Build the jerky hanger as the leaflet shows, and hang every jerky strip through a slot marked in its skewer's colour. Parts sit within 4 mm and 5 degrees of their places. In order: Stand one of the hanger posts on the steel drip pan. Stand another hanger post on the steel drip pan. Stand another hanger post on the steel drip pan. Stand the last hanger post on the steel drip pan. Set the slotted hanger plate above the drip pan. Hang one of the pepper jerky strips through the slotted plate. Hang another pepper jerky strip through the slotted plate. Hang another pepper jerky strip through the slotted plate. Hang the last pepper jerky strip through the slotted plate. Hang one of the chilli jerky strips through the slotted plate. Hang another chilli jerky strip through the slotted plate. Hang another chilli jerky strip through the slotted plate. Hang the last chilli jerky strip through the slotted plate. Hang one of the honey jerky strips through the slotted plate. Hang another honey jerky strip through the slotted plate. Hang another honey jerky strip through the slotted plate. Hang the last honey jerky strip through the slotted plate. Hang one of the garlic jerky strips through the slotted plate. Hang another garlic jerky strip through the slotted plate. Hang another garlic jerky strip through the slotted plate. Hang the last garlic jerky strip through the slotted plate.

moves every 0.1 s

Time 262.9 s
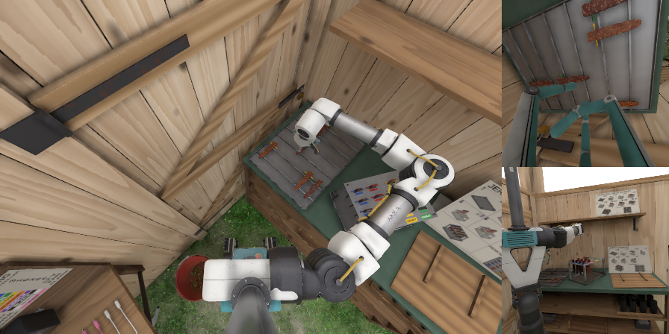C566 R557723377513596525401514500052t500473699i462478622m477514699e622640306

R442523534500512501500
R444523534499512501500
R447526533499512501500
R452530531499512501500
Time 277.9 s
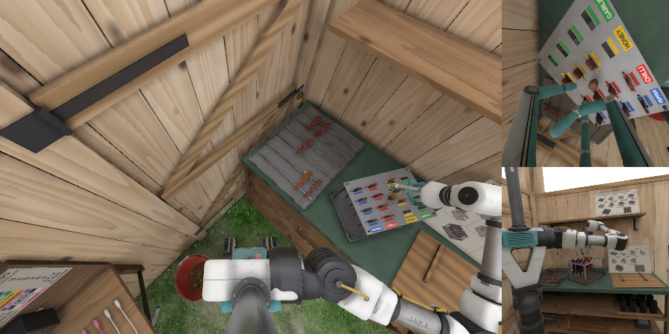C566 R641701315497594535417517446052t500473699i462478622m477513699e637668206

R441492533498516501500e515486534
R440495533498517501500e515484540
R438498533498517501500e516484545
R439499534499517501500e514482552
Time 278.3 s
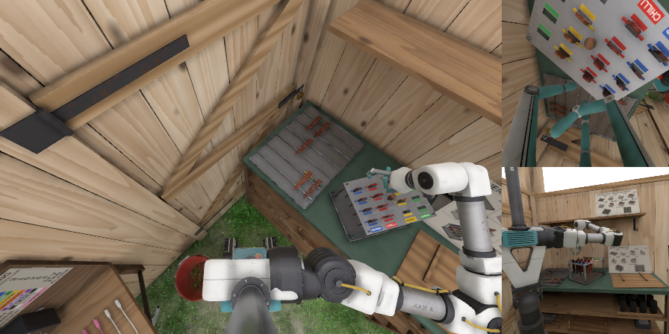C566 R622700326503595533408515463052t500473699i462478622m477513699e642663220

R439502533498517501500
R440507532498517501500
R440512531498517501500
R443521528498518501500
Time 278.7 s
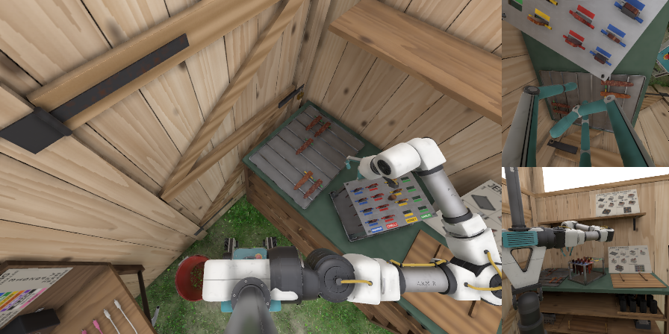C566 R603703336509595529403514482052t500473699i462478622m477513699e646655242

R445527526499518502500
R449535523499517502500
R452541521499516502500e488494558
R456546519499516501500e486497558
